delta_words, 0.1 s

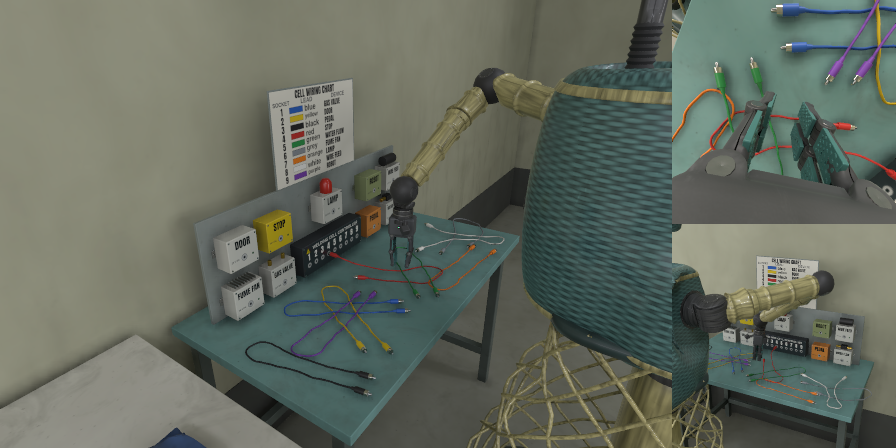R 188 669 1237, -3 100 -9, -95 0 33, 32. Base. Camera 775, -1 40 92, 100 3 0

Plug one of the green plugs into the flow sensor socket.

R right 21 down 19 near 14 tipnear 1 ccw 16 B500500500
